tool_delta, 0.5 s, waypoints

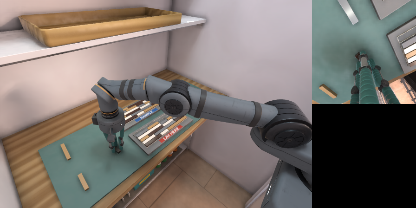R -154 583 437, 1 100 -1, 58 0 81, 24. Camera 612, 2 61 79, 100 -4 0

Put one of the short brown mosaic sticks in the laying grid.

R496514466500499491495
